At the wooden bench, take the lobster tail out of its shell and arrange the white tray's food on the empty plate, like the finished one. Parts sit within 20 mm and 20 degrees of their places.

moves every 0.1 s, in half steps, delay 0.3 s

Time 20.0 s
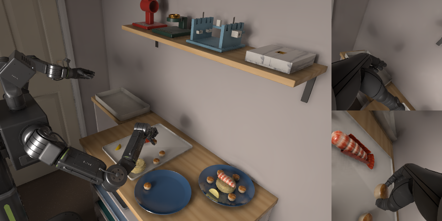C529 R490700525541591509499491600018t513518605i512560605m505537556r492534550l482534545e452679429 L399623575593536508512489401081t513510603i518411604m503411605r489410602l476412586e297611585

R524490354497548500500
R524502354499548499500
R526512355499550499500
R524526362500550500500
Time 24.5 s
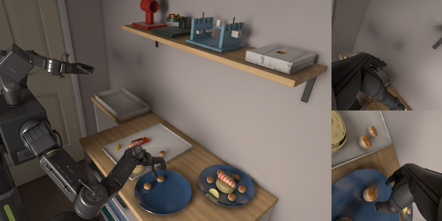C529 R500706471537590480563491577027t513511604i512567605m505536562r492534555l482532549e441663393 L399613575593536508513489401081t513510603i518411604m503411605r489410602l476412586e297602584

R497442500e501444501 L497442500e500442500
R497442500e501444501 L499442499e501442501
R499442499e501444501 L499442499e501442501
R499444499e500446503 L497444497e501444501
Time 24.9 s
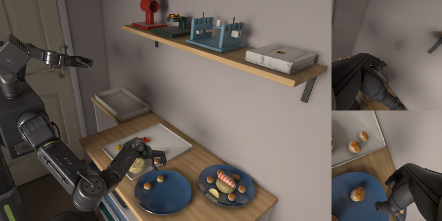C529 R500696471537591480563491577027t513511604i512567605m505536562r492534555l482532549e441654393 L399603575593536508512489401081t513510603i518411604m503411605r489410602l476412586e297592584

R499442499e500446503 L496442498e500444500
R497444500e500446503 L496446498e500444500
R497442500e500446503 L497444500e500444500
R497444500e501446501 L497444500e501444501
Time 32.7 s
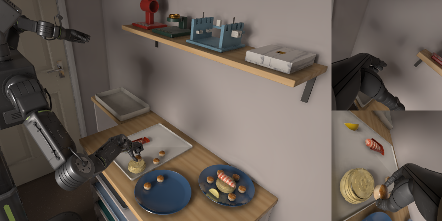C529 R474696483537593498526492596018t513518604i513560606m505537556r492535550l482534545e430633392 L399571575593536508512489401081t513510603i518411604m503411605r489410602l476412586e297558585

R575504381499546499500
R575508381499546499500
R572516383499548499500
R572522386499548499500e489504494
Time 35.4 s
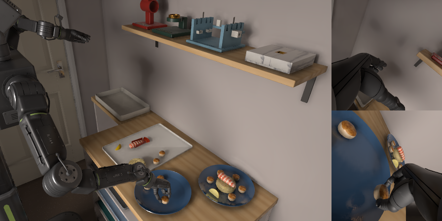C529 R506710433526593472586492551018t513518604i513560606m505537556r492535550l482534545e423638390 L399571575593536508512489401081t513510603i518411604m503411605r489410602l476412586e298558585

R497520500t500501500i500498500
Rt500499500i500501500
hold
Rt500498500i500502500
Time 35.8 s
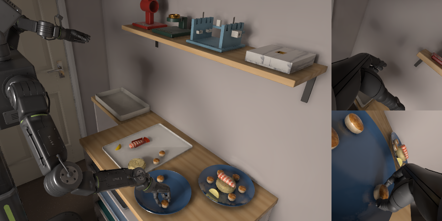C529 R506715433526593473586491551019t513517605i512560606m505537556r492535550l482534545e422641393 L399571575593536508512489401081t513510603i518411604m503411605r489410602l476412586e298558585

Rt500498500i500503500
Rt500494500i500507500m500500501r500500501l500500501
Rt500496500i500506500m500500503r500499502
Rt500498500i500503500m500500505r500498503
Rl500500501
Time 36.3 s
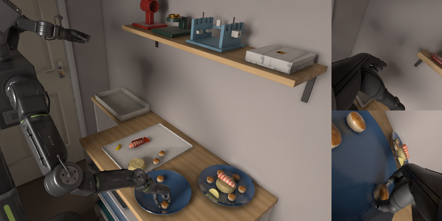C529 R506716433526593473586491551024t513514605i513564606m505537556r492535550l482534545e422641393 L399571575593536508512489401081t513510603i518411604m503411605r489410602l476412586e298558585

Rm500500503r500499502l500500501
Rr500501503l500499503
Rm500500501
Rl501499503
hold
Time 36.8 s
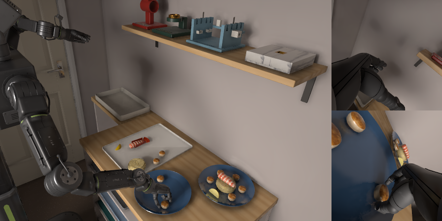C529 R506716433526593473586491551028t513512605i513567606m505536561r492533553l482534547e422641393 L399571575593536508512489401081t513510603i518411604m503411605r489410602l476412586e298558585

hold
R497474500
R494450505501498501500
R477426529501492501500
R458420554503486503500
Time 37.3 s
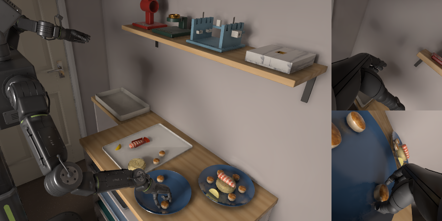C529 R506716433526593473586491551028t513512605i513567606m505536562r492534555l483533550e422641393 L399571575593536508512489401081t513510603i518411604m503411605r489410602l476412586e298558585

R438428583503480506500
R426442600504478507500
R416456610504476507500
R415466615504478507500e503510516
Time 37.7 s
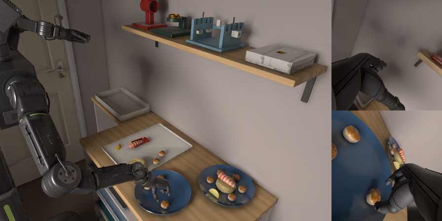C529 R502705438526593475583491554028t513512605i513567606m505536562r492534555l483533550e423635387 L399571575593536508512489401081t513510603i518411604m503411605r489410602l476412586e298558585

R413474616504478507500
R412480617504478507500
R412484617504478507500
R412488620503480506500
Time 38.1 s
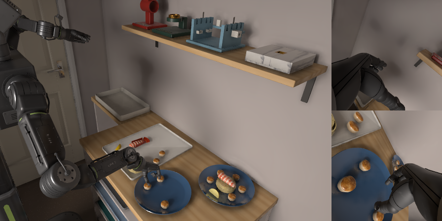C529 R490699455526594479577493564028t513512605i513567606m505536562r492534555l483533550e423636389 L399571575593536508513489401081t513510603i518411604m503411605r489410602l476412586e298558585

R413490619503480506500
R413494619503480506500
R413496619503480506500
R413500619503480506500
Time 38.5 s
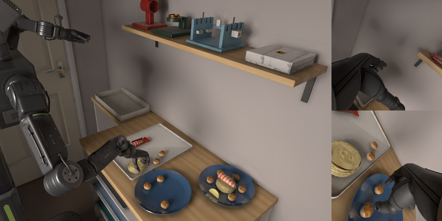C529 R476696474525595483569495572028t513512605i513567606m505536562r492534555l483533550e422643397 L399571575593536508513489401081t513510603i518411604m503411605r489410602l476412586e298558585

R413502619503478506500
R415504617503478506500
R415508617504478507500e490536590
R416510619502478509500e490532593
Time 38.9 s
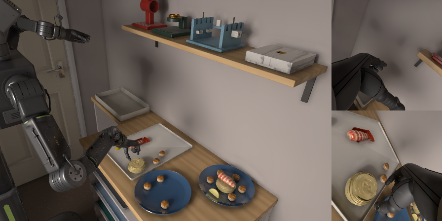C529 R463696493523596486561496579028t513512605i513567606m505536562r492534555l483533550e420652409 L399571575593536508513489401081t513510603i518411604m503411605r489410602l476412586e298558585

R416514619502478509500e488528597
R418518618501476507500
R418526615501474507500
R424534609501474507500
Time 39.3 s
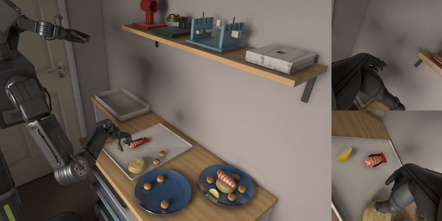C529 R450698512521597490552498586028t513512605i513567606m505536562r492534555l483533550e418657424 L399571575593536508513489401081t513510603i518411604m503411605r489410602l476412586e298558585

R439542588501476507500
R459544562501480507500
R479534533503486506500
hold
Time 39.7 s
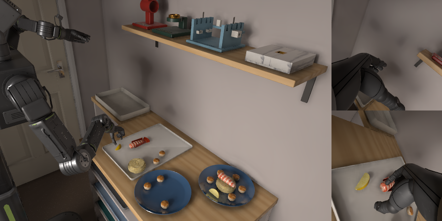C529 R437702530518598492540500592028t513512605i513567606m505536562r492534555l483533550e414660438 L399571575593536508513489401081t513510603i518411604m503411605r489410602l476412586e298558585

R497506503
hold
hold
hold
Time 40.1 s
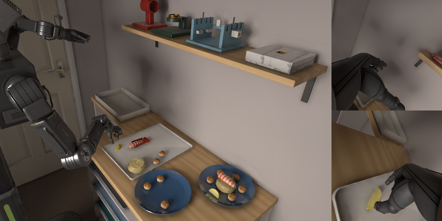C529 R433708537516599494532500595028t513512605i513567606m505536562r492534555l483533550e414660442 L399571575593536508513489401081t513510603i518411604m503411605r489410602l476412586e297558585

hold
hold
R502498496
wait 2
R500500497
hold
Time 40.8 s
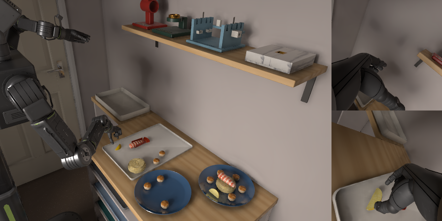C529 R433708537516599495532500595028t513512605i513567606m505536562r492534555l483533550e414660442 L399571575593536508512489401081t513510603i518411604m503411605r489410602l476412586e297558585

hold
Rt500499500i500501500
Rt500495501i500506501
Rt500487501i500514500
Rt500482499i500518498
Rt500483498i501515497
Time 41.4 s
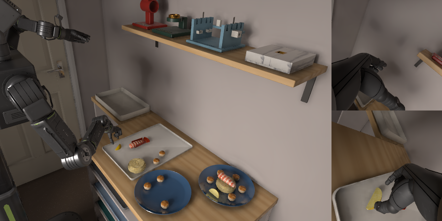C529 R433708536516599495532500595030t513510605i512569606m505536562r492534555l483533550e414660442 L399571575593536508512489401081t513510603i518411604m503411605r489410602l476412586e297558585

hold
Ri500504499
hold
hold
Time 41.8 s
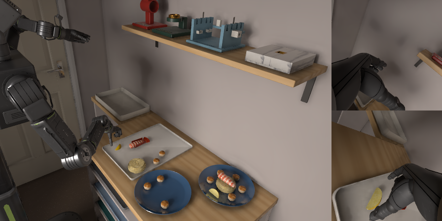C529 R433708536516599495532500595059t513491604i513588604m505536562r492534555l483533550e414660442 L399571575593536508512489401081t513510603i518411604m503411605r489410602l476412586e297558585

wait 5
R502506496499498499500t500507501i500493501
R502514496t500509499i500490499
R504522496t500509498
R504524496t500507495i500494494
R504526496t500505494i500495494
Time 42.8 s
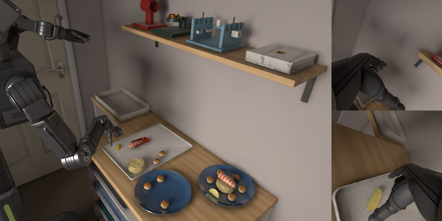C529 R433708536516599494532500595055t513493604i513585605m505536562r492534555l483533550e414660442 L399571575593536508512489401081t513510603i518411604m503411605r489410602l476412586e297558585

R504526496t500504497i500498498
R504526496501498499500t500506499i500496500m500500499r500500499l500500499
R504526496t498501499i500500499m500500501r499500500l499500500
R504524496t499499498
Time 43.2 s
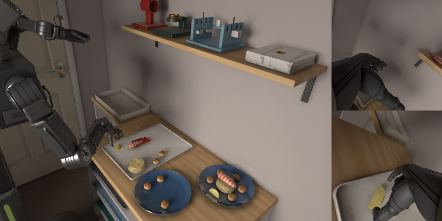C529 R434712536516598494531501595040t513503599i513575599m505536562r492534555l483533550e414660442 L399571575593536508512489401081t513510603i518411604m503411605r489410602l476412586e297558585

R504524496500500500500m500500501
Rt501499499l501500500
Rl501500500
R500502497
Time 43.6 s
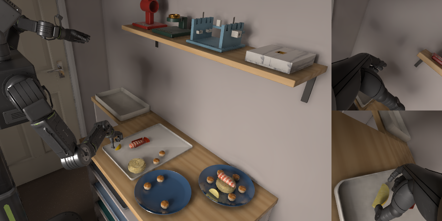C529 R435716536517598495531500595038t512504597i513574598m505536563r491534555l482533550e413660442 L399571575593536508512489401081t513510603i518411604m503411605r489410602l476412586e297558585

hold
hold
R499502499
R500504500
R500506500
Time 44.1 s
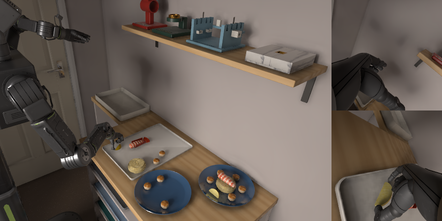C529 R435718536517598494531500595039t513504597i513575598m505536563r491534555l482533550e413660443 L399571575593536508512489401081t513510603i518411604m503411605r489410602l476412586e297558585

R500508500
R500508497
R500508497
R499506499
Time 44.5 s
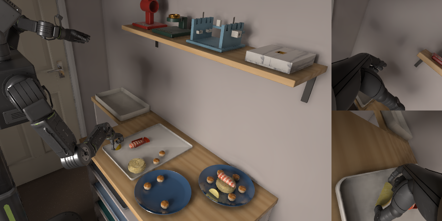C529 R435719536517598494531500595039t513504597i513575598m505536563r491534555l482533550e413660443 L399571575593536508512489401081t513510603i518411604m503411605r489410602l476412586e297558585

R499508499
R500498497
R500498497
hold
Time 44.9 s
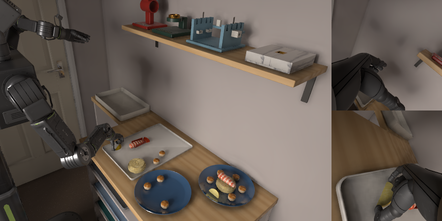C529 R435720536517598495531500595039t513504596i512575597m505536563r491534555l482533550e413660443 L399571575593536508512489401081t513510603i518411604m503411605r489410602l476412586e297558585

hold
hold
hold
R500500497501502501500t500503496i500496495
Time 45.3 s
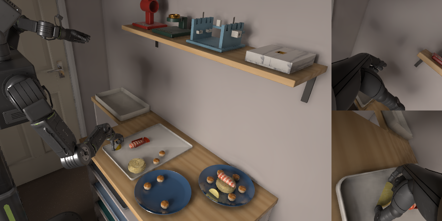C529 R435720536517598495531500595039t513504596i513575597m505536563r491534555l482533550e413660443 L399571575593536508512489401081t513510603i518411604m503411605r489410602l476412586e298558585

R500502497t500505494i500495494
R500504497i500495495
R500506497t500505497i500495498
R500506497t500502500i500498500
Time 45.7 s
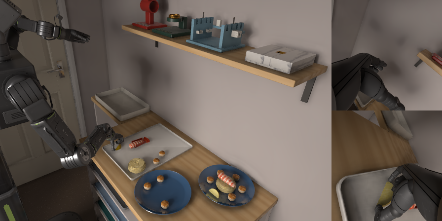C529 R435720536516599495531500595034t513507593i513571594m505536563r491534555l482533550e413660443 L399571575593536508512489401081t513510603i518411604m503411605r489410602l476412586e297558585

R500506497t500504500i501495500m500500498r500500499l500500499
Rt500507499i501492499m500500497r500500497l500500498
Rl501500498
Rm500500497l501500498
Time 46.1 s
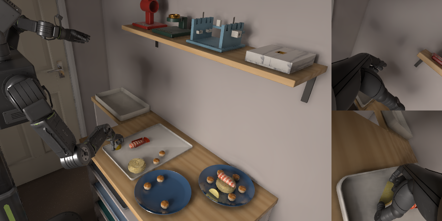C529 R435721536516599495532499595032t513509592i512571592m505536562r491534555l482533550e412660443 L399571575593536508512489401081t513510603i518411604m503411605r489410602l476412586e297558585

Rm500500497r500500498l501500498
Rr500500498
Rm500500497r500500498l500500498
hold
Rm500500497r500500498l500500498
Rt499508499i501490499r500501498
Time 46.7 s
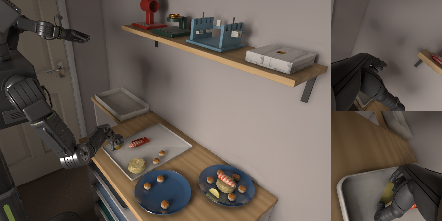C529 R435721536516599495532499595031t513510592i513571592m505537556r491534551l482533546e412660443 L399571575593536508512489401081t513510603i518411604m503411605r489410602l476412586e298558585

Rt500510498i502488498m500501498r500501498l500501498
Rt500511498i502487498r500501498
R500502497m500501499
R500500497r500501499l500501499
R500496497
R500490497r500501499
R500482497
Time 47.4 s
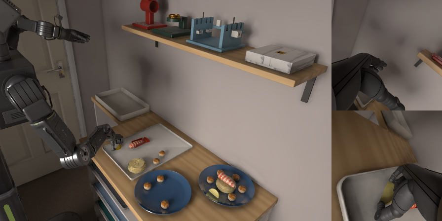C529 R435721536516599495532500595031t513510592i513570592m505538553r492535548l482534543e412660443 L399571575593536508512489401081t513510603i518411604m503411605r489410602l476412586e298558585

R502472496
R507452483500494500500
R516432467500488500500
R530422438500480500500
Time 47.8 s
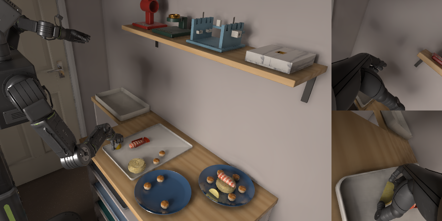C529 R435718536516599495532500595031t513510592i513570592m505538553r492536547l481535543e413660443 L399571575593536508512489401081t513510603i518411604m503411605r489410602l476412586e297558585

R544424412500472500500
R555436388500466500500
R561446377500464500500
R566458370500464500500
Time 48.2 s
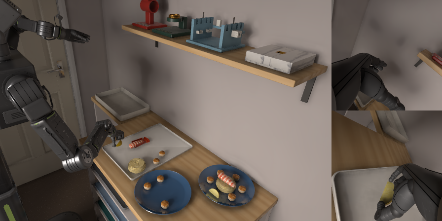C529 R439708529517599496524500597031t513510592i513570592m505538553r492536547l481535543e420657433 L399571575593536508512489401081t513510603i518411604m503411605r489410602l476412586e297558585

R566468367499466501500
R568478366499468501500
R568484366499468501500
R569488365500468500500
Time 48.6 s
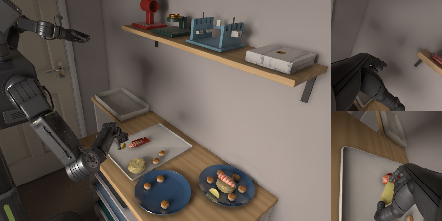C529 R449701509518598500504500600031t513510592i513570592m505538553r492536547l481535543e432646413 L399571575593536508512489401081t513510603i518411604m503411605r489410602l476412586e297558585

R571492363500468500500
R571498363500470500500
R571502363500470500500
R571506366500470500500
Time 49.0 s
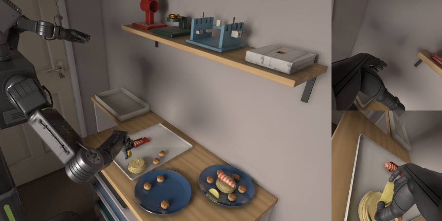C529 R460699489517599502486500599031t513510592i513570592m505538553r492536547l481535543e439629398 L399571575593536508512489401081t513510603i518411604m503411605r489410602l476412586e297558585

R572508368500468500500
R569514370500466500500
R567518372501464499500
R566528373501460499500
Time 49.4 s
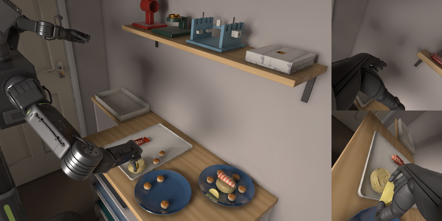C529 R471700467516599504470501595031t513510592i513570592m505538553r492536547l481535543e440618390 L399571575593536508512489401081t513510603i518411604m503411605r489410602l476412586e297558585

R561538380501460499500
R547546403500462500500
R532548431500468500500
R515536463
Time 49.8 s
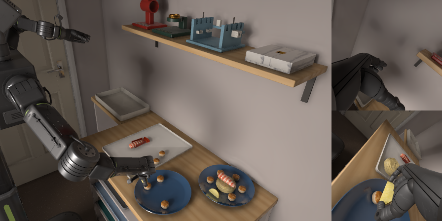C529 R482704447515598508451500587031t513510592i513570592m505538553r492536547l481535543e439619390 L399571575593536508512489401081t513510603i518411604m503411605r489410602l476412586e297558585

hold
hold
hold
R497500500499498499500
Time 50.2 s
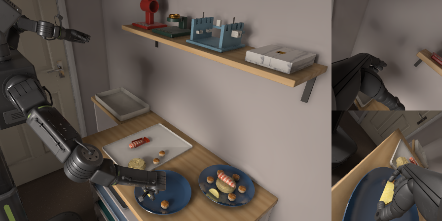C529 R487710439514598511440500580031t513510592i513570592m505538553r492536547l481535543e440626396 L400571575593536508513489401081t513510603i518411604m503411605r489410602l476412586e297558585

hold
hold
R499522501
R497542503501500501500
